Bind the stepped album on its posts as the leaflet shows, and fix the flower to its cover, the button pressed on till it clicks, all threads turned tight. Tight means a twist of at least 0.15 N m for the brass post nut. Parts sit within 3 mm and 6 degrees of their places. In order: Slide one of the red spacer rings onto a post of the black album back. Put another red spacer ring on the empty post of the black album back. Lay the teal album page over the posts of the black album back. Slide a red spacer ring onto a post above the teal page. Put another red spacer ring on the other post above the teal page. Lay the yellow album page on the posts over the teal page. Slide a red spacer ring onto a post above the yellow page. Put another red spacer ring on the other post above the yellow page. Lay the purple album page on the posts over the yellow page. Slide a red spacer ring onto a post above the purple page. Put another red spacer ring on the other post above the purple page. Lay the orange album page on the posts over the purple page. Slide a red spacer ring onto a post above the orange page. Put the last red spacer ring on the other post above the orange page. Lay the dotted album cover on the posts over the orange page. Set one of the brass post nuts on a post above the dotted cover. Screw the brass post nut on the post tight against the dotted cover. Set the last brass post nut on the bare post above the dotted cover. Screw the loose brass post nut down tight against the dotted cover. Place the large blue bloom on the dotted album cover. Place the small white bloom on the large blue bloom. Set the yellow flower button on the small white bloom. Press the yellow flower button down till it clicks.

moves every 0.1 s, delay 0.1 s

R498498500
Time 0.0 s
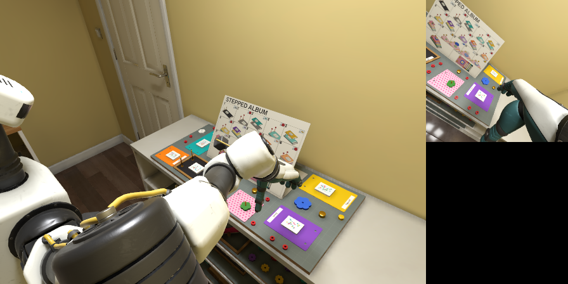C534 R525631368500600500571500571096t515488623i521606624m504606625r487607622l472604602e475558279

R498496500
R498491500e500495498
R499484500e499487499
R499477500500500499500e498479500
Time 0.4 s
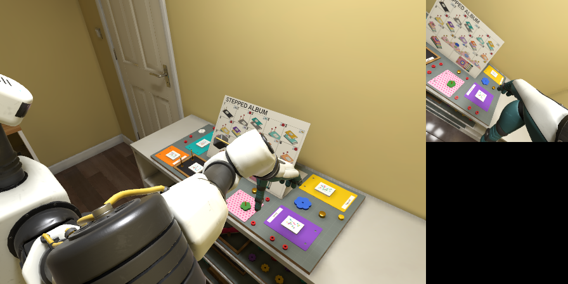C534 R524629368500600500570500571096t515488623i521606624m504606625r487607622l472604602e475556279

R498474500e496474502
R498472501e495472502
R498475501e497475502
R499479501e499478501
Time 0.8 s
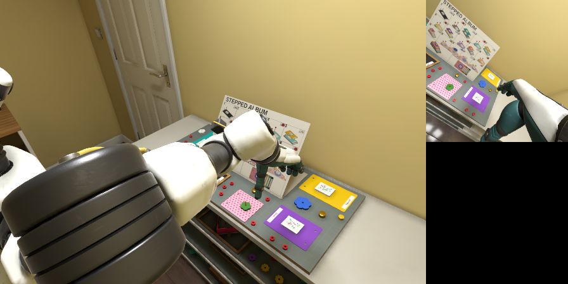C534 R524618367501600500570499571096t515488623i521606624m504606625r487607622l472604602e472545281

R499479501e500479501
R499477500e499478500
R499478500e500479500
R499479501e501479501
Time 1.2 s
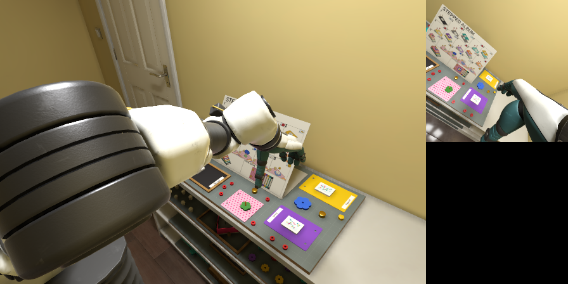C534 R524609367500600500571500571096t515488623i521606624m504606625r487607622l472604602e471534282

R499478501e501478501
R499476501e500477500
R499478501e501479500
R499479501e501480500
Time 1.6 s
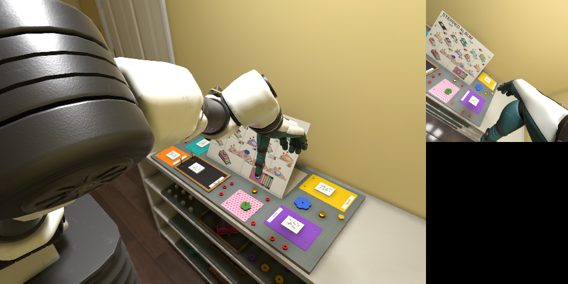C534 R524600367500600500570500571096t515488623i521606624m504606625r487607622l472604602e470523284

R499480501e501481500
R499480501e501481499
R499480501e502482499
R499482501e504484498
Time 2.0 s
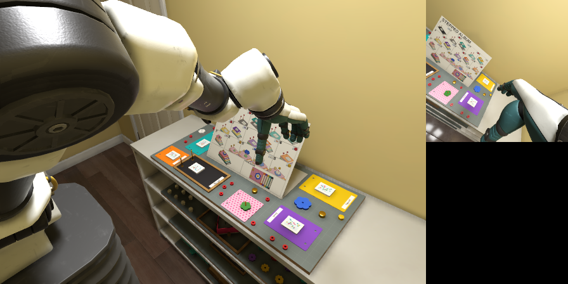C534 R525592368500600500571500571096t515488623i521606624m504606625r487607622l472604602e470514285

R499487501e506489497
hold
hold
hold
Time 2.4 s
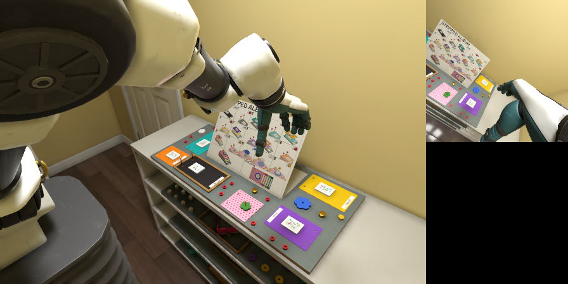C534 R525589368500600500571500571096t515488623i521606624m504606625r487607622l472604602e471508284

R498498500500500500500
R498497501
R498497501
Rm500499500
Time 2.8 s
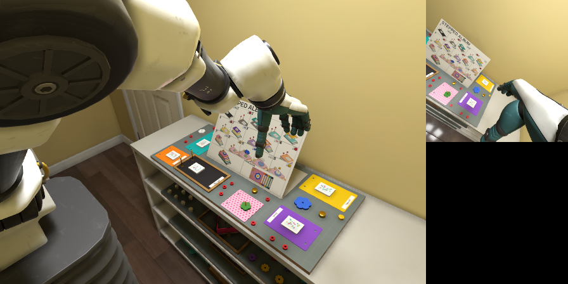C534 R525589368500600500570500571096t515488623i521606624m504606625r487607622l472604602e471509284

Ri498500500m500485500r500492501l500499501
Ri496500500m500453485r500462496l502480507
Ri495500500m501445465r502437471l505448498
Rm502459453r502447450l507438471
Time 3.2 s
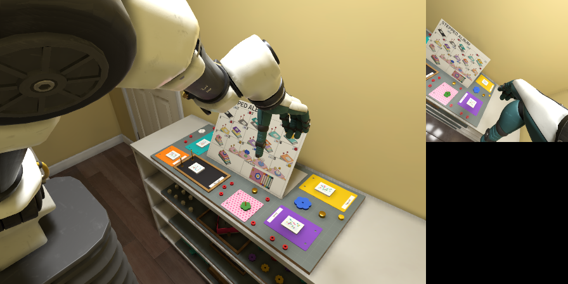C534 R525589368500600500571500571085t515488623i518605624m504572618r487580621l473591608e471508284

Ri498500500m502483465r502475452l505460452
Rl502487464
Rm501499495l500500483
hold
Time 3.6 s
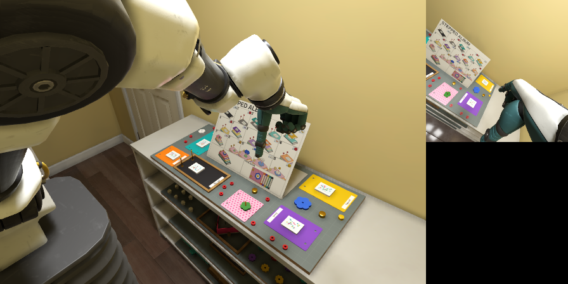C534 R525589368500600500571500571072t515488623i515605624m506544575r489540568l478538564e471508284

Rm500500499r501500498l500501497
R500498500
R502498499r500500499
R504497497501499499500
R507497496501499498500l501500500
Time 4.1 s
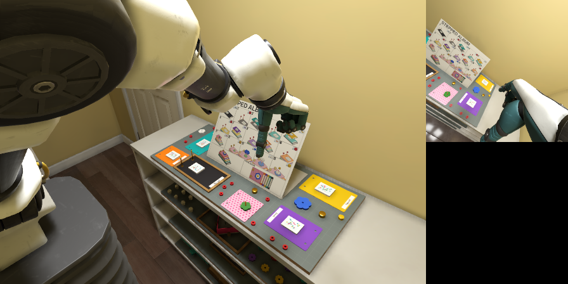C534 R525589367500600500570500571072t515488623i515606624m506544574r490540566l478539560e471510283

R509496494501499498500
R511497493501498498500
R513497492501498497500
R514498490501498497500
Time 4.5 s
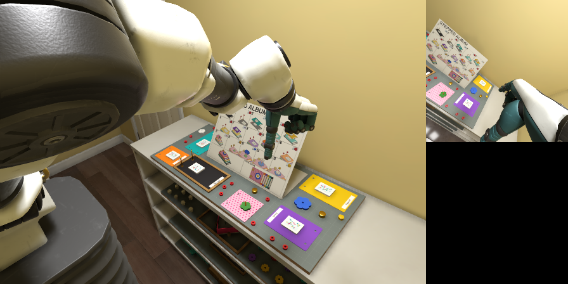C534 R529588365503600502569497572072t515488623i515606624m506544574r490540566l479539560e473513279

R516499488502498497500
R518501487502498496500
R519503485501498496500
R520505484501498496500
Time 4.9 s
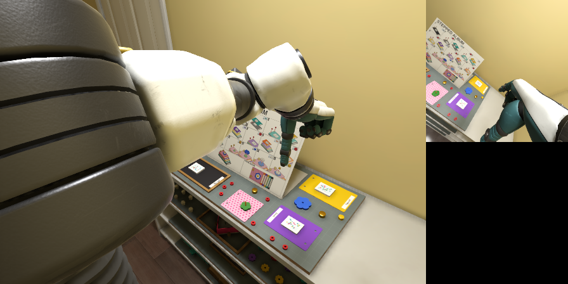C534 R537588359508600504566491574072t515488623i515606624m506544574r490540566l479539560e476526269

R519508484501498497500
R519511483501498497500
R519514482500497497500
R518518483500497497500
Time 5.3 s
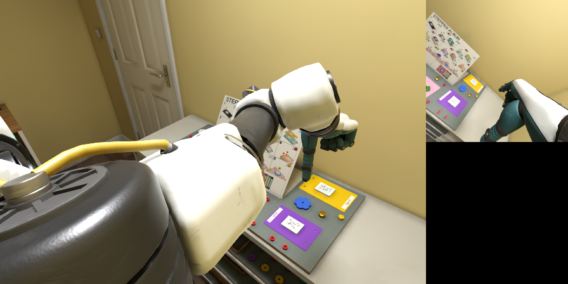C534 R545592352512599506564488576072t515488623i515606624m506544574r490540566l479539560e478538264

R516522484500497498500
R514527486500497498500
R512530488500497499500
R510533491499496499500e499552502
